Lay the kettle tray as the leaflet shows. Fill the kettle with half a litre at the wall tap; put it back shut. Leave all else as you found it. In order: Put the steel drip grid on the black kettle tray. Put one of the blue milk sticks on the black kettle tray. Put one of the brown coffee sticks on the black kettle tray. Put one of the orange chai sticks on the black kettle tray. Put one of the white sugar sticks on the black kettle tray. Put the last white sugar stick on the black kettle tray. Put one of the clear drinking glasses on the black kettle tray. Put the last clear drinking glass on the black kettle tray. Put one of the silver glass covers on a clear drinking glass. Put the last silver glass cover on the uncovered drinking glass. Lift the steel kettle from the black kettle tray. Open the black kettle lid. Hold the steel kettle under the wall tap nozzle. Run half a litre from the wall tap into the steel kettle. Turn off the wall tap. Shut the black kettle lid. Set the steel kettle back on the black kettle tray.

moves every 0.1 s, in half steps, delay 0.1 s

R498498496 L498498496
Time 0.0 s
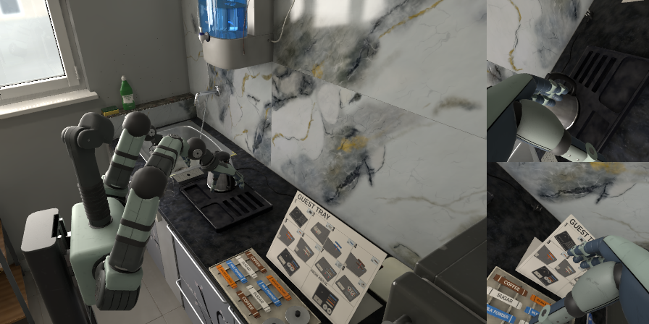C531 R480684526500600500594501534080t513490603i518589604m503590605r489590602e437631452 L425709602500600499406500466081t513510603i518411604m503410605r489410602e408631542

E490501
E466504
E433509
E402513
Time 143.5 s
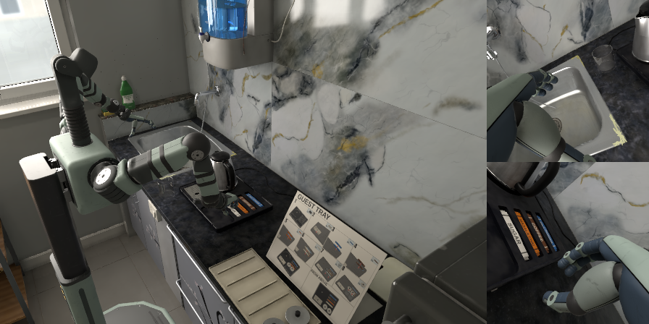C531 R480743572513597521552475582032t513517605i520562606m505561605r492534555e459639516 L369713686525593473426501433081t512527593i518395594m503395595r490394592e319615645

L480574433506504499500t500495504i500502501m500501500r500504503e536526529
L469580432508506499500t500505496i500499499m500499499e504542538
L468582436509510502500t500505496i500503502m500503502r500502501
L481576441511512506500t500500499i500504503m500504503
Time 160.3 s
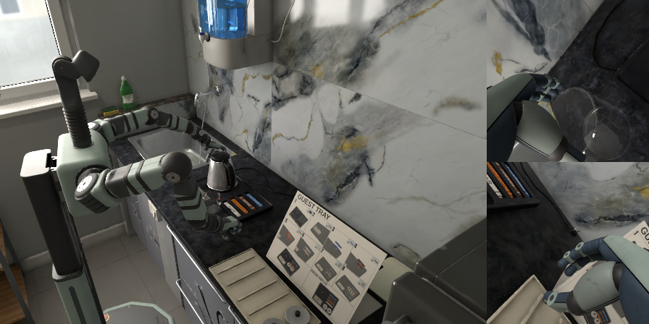C531 R483743534518597517572475564032t513517605i520562606m505561605r492534555e447639485 L458758703500600500416500446081t513517600i518405602m503404602r490403599e388670655

Lt500490505i500511504m500511504r500511504
Lt500489503i500511502m500511502r500511502
Lt500489502m500511501r500511500
Lt500501500i500503500m500505500r500505500
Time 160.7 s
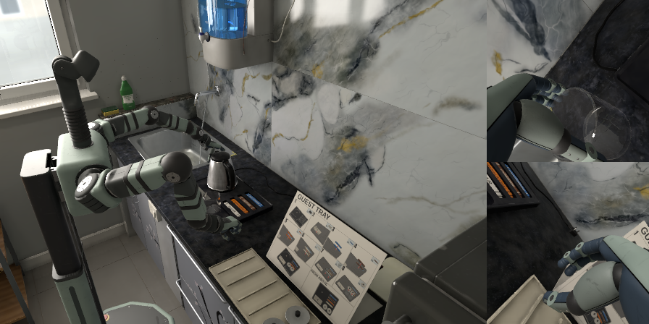C531 R483743534518597517572475564032t513517605i520562606m505561605r492534555e447639485 L458758703500600500416500446077t513507604i518418605m503417605r490417602e388670655

L498498499t500504499m500499500r500504500
Lt500497501i500504501m501501500r500504500
Lt499487503i500507501m501502500
Lt500483503i499510501m500505500
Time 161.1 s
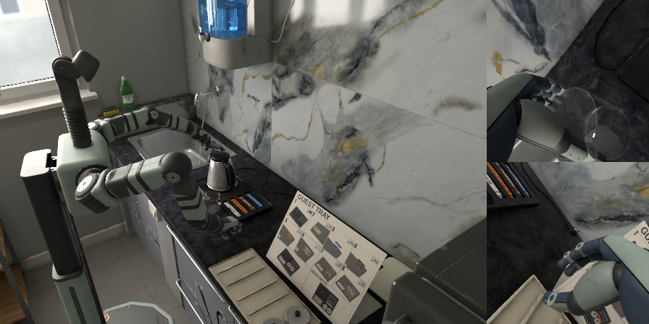C531 R483743534518597517572475564032t513517605i520562606m505561605r492534555e447639485 L458758704500600500416500446076t513507604i518419605m504418605r490421602e388671655

Li499510501r500503500
L496484499t500484503i499513501m500508500r500504500
L497458497
L507428494
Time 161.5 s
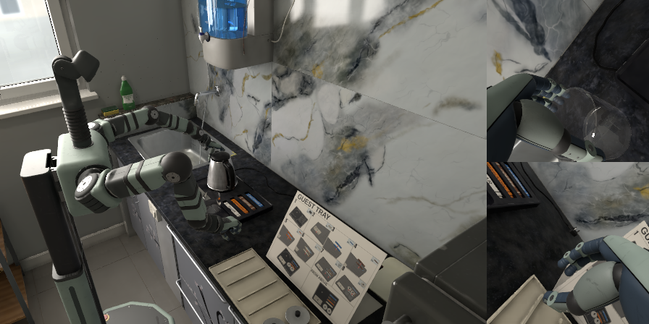C531 R483743534518597517572475564032t513517605i520562606m505561605r492534555e447639485 L458756704500600500416500446074t513506605i518420605m503419605r489422602e387667655

L520408486t500482503m500506500
L538404474500502500500
L553412462500504500500
L565426452500504500500
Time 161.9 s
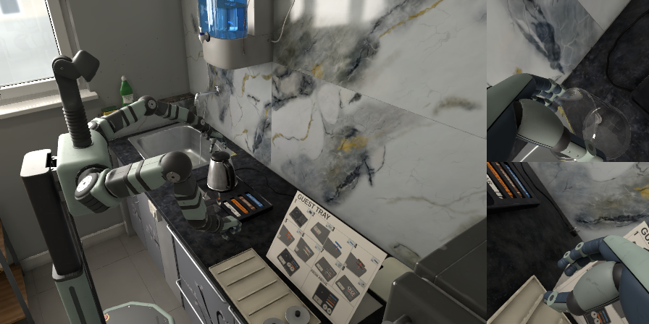C531 R483743534519597517572475564032t513517605i520562606m505561605r492534555e447639485 L466736699500600500415500448074t513506605i518420605m503419606r489422602e390655652

L571434444500504500500
L567442436502506501500
L564446428502506501500t499484503r501504501
L560450422500506500500
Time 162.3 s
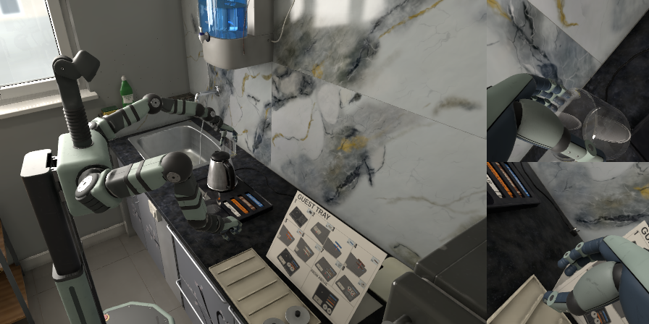C531 R483743534518597517572475564032t513517605i520562606m505561605r492534555e447639485 L482723686499600500413500451075t513507604i518420606m503419606r489422602e398652642

L556454416501506498500
L551460412501506498500t498482503m501506500r501502500
L543464409500506500500
L535468404500506500500
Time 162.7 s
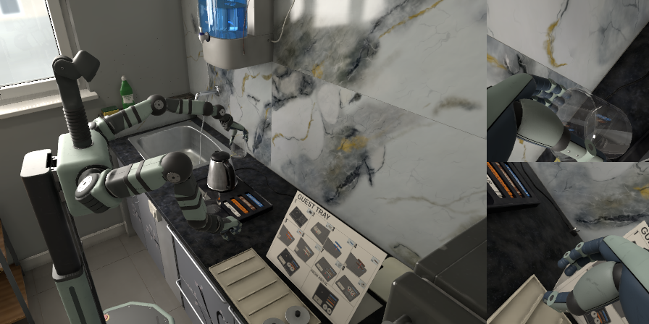C531 R483743534518597517572475564032t513517605i520562606m505561605r492534555e447639485 L493716670500600500411500455075t513507604i518420606m503419606r489422602e405649631

L526474399500508500500
L517480395500508500500
L507484391498506499500t500484503
L496492393498506499500e503476469
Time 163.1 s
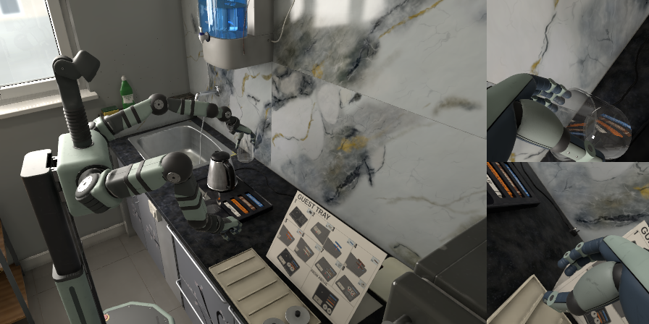C531 R483743534518597517572475564032t513517605i520562606m505561605r492534555e447639485 L499711647500600500409500460074t512506604i518420606m503419606r489421602e407642622

L487500394500508500500
R497498501 L478508395500508500500
L470514401500506500500
L460522403500506500500
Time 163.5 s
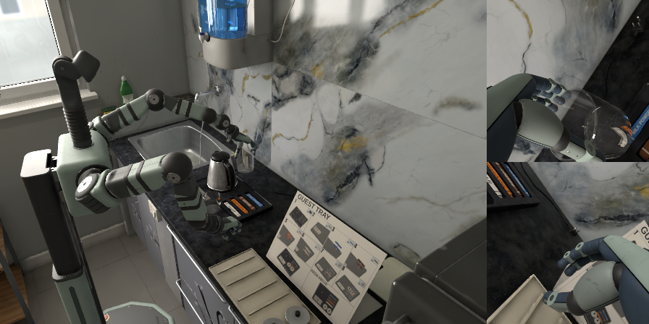C531 R483743533518597517572475564032t513517605i520562606m505561605r492534555e447639485 L496712624500600500407500464075t512507604i518420606m503419606r489422602e406635616

L453530409
L448538413500504500500
L442546422499504502500
L440554428499504502500
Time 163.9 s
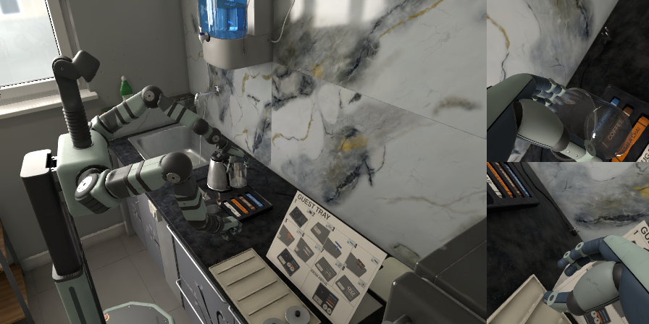C531 R483743533518597517572475564032t513517605i520562606m505561605r492534555e447639485 L486720604500600501405500467075t512507604i518420606m503419606r489422602e405632611

L440560438500504500500t501483503m500506500
L441570447
L446578456e522540487
L460574470
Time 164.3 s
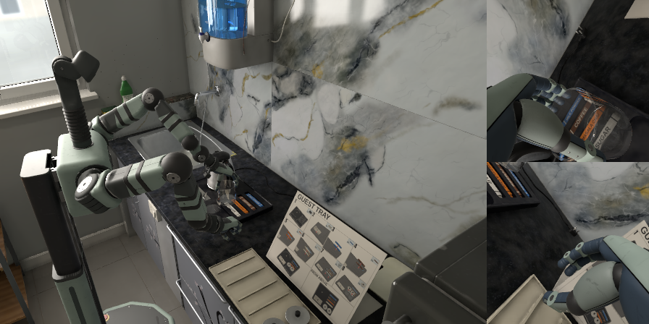C531 R483743533518597517572475564032t513517605i520562606m505561605r492534555e447639485 L473735591500600501405500469074t513506605i518420606m503419606r489422602e409637606

L477562487
L488540498500502500500
L494516500
hold
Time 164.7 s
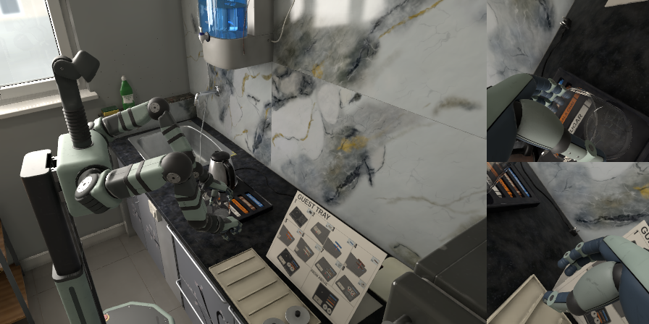C531 R483743533518597517572475564032t513517605i520562606m505561605r492534555e447639485 L469747587499600500405500470074t514506605i518420606m503419606r489422602e412643605

hold
hold
hold
hold
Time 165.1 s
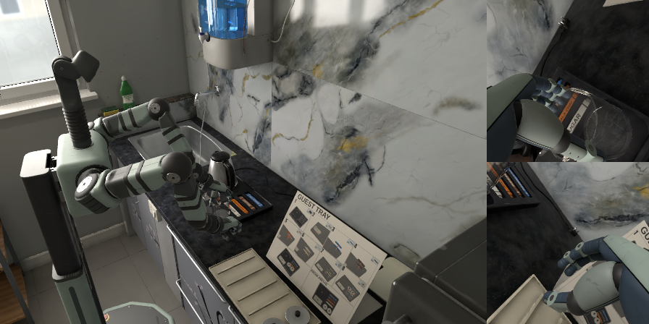C531 R483743533518597517572475564032t513517605i520562606m505561605r492534555e447639485 L469747587499600500405500470074t514506605i518420606m503419606r489422602e412643605

L499496504
hold
L497496503t499485503m500507500r501503500
hold
hold
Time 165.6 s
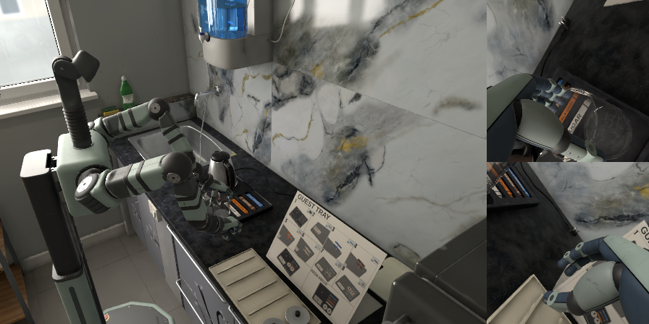C531 R483743533518597517572475564032t513517605i520562606m505561605r492534555e447639485 L469747588499600500405500470075t513507604i518420606m503419606r490422602e411643606

L496510500
L496522500499498497500
L496524500
L497520501500500500500
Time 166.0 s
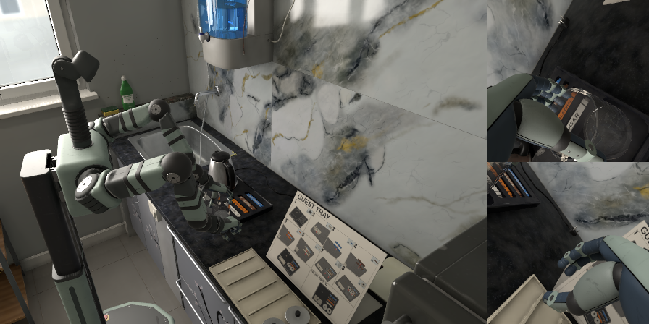C531 R483743533518597517572475564032t513517605i520562606m505561605r492534555e447639485 L469750588500600500405500469075t513508604i518420606m503419606r490422602e413646605

L497518501
L496514500
L496506500
hold
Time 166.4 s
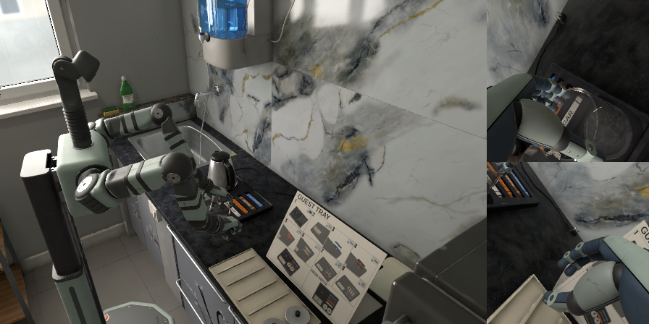C531 R483743533518597517572475564032t513517605i520562606m505561605r492534555e447639485 L469754588500600500405500470075t513508604i518420606m503419606r490422602e413649605

hold
L497502501t499492502i500506501m500503500r500501500
Lt500501500i500501500m500501500r500501500
Li500499500m500499500r500499500
hold
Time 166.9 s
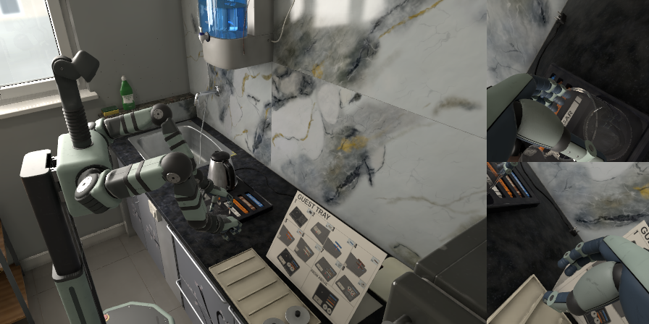C531 R483743533518597517572475564032t513517605i520562606m505561605r492534555e447639485 L469754588500600500405500470078t513510604i518420605m503419606r489422602e413649605

Lt500499500i500499500m500499500r500498500
Lt500501500i500499500m500498500r500498500
Lt500505498i500495500m500494500r500495500
Lt500508496i499487496m500489498r500490499
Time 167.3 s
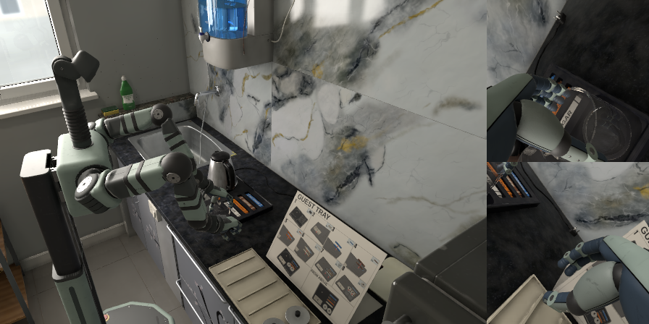C531 R483743533518597517572475564032t513517605i520562606m505561605r492534555e447639485 L469754588500600500405500470081t513511603i518416605m503415606r489419602e413649605

Lt499510495i499485494m500487496r500484496
Lt498508495i500490494m500490495r500486495
Lt499504497i500492495
Lt500500499
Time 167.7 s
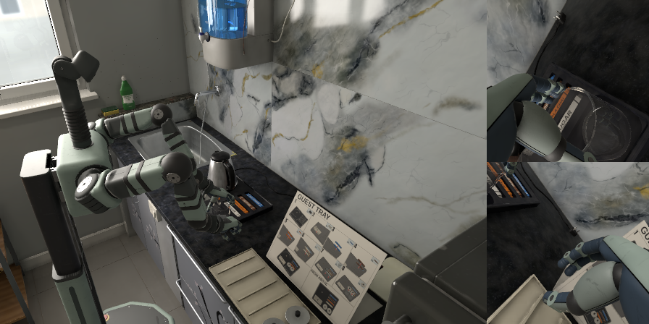C531 R483743533518597517572475564032t513517605i520562606m505561605r492534555e447639485 L469754588500600500405500470081t512521598i517405602m503403601r489402598e413649605

R505492493500502500500 L497484501t502499501
R517480477499506502500 L497460501t501499501
R532466461499510504500 L493442506
R544456446498516506500 L491432514500498500500t499500500
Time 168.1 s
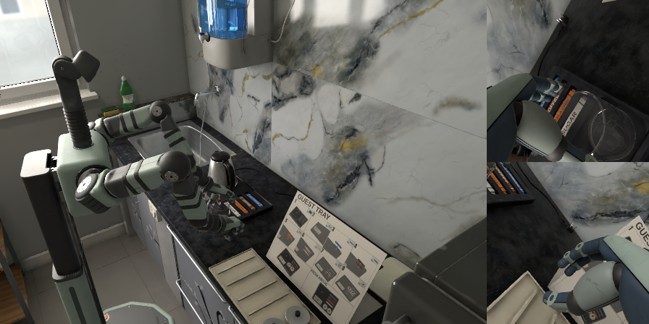C531 R488739529518597516575477561032t513517605i520562606m505561605r492534555e445635483 L469747588500600500405500470081t513519599i517403601m503402600r489401597e411643606

R551450438498518506500 L485430533500496500500
R555448435495520507500 L479430556500494500500
R557448434495520507500 L471436575500494500500
R557448436498520506500 L470444585500494500500
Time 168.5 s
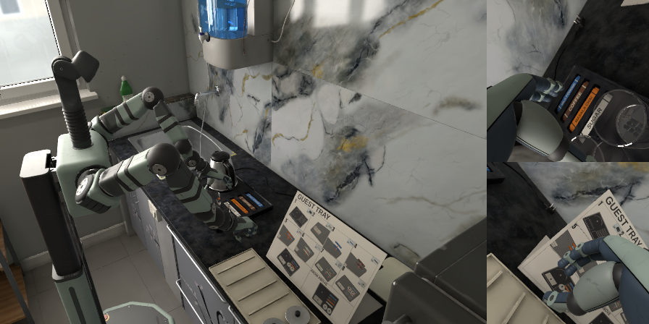C531 R502727512514598510586483549032t513517605i520562606m505561605r492534555e439627480 L464731601500600500406500466081t512519599i517403601m503402600r489401597e404630614

R555448435498520506500 L468450588500494500500
R556448432495520507500 L468452588500492500500
R558446432495520507500 L467454590500492500500
R557446434497520507500 L469456593500492500500e441480563
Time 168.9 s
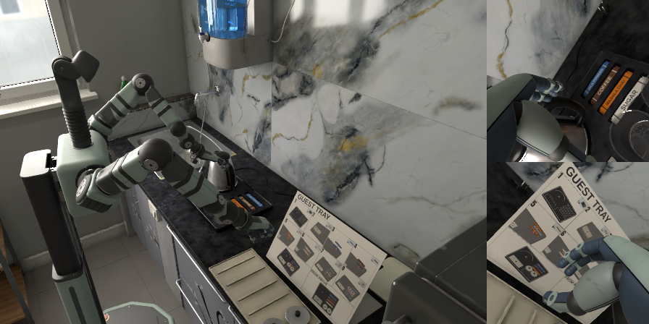C531 R515716497510599506593489535032t513517605i520562606m505561605r492534555e436623478 L458721621500600500408501460081t512519599i517403601m503402600r489401597e392622627

R554450437498518506500 L469460593500492500500
R552450436496518505500 L468462595499492502500
R545456444496516505500 L470462596499492502500
R535466460499512504500 L470466596500490500500
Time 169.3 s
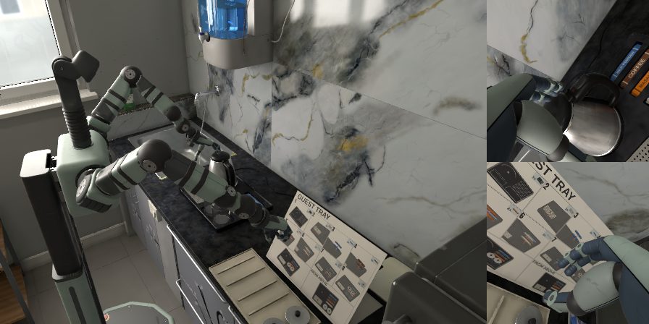C531 R526706484506600503597494524032t513517605i520562606m505562605r492534555e437625477 L452713641500600500411500455081t512519599i517403601m503402600r489401597e378619638

R520478476499506502500 L470468596500490500500
R506490490 L469470597500490500500
R499496497 L471474598500488500500
L470478600502486501500
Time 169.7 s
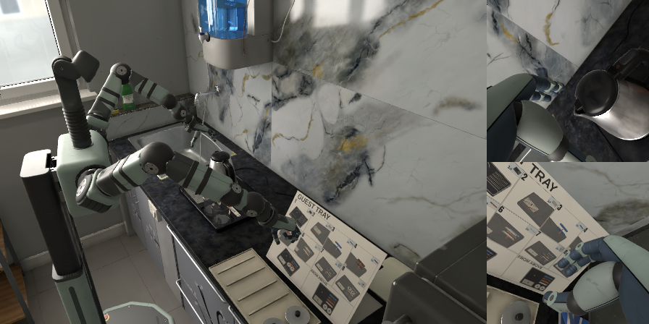C531 R528704482505600503597494522032t513517605i520562606m505562605r492534555e437626476 L447707660500600499414500449081t512519599i517403601m503402600r489401597e367618646

L470482600502488501500
R497500501 L471486594500488500500
L474488580500490500500
L479488560500492500500
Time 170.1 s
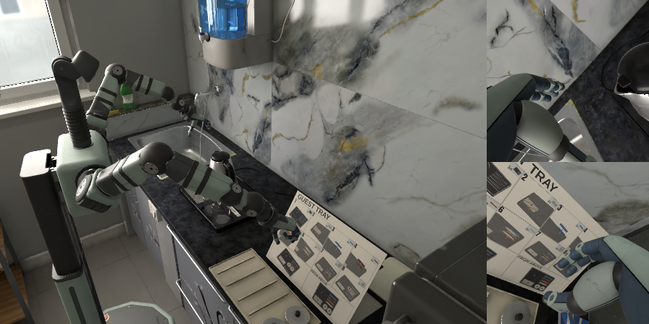C531 R528704482505600503597494522032t513517605i520562606m505562605r492534555e438626476 L441704682500600499419499441081t512519599i517403601m503402600r489401597e361621650

L486490537
L494494517
L497498503
hold
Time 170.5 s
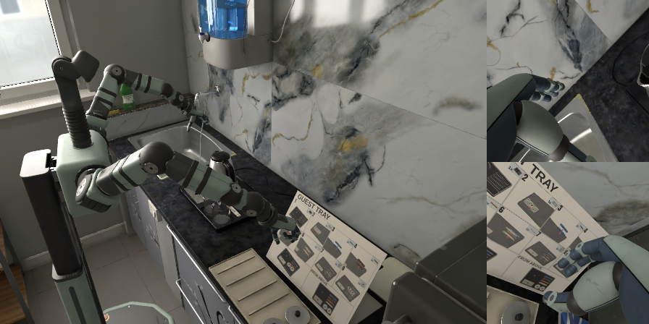C531 R528705482505600503597494522032t513517605i520562606m505562605r492534555e438626476 L440703686500600499420499440081t512519599i517403601m503402600r489401597e360621651

hold
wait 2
R495498502 L497500497
hold
hold
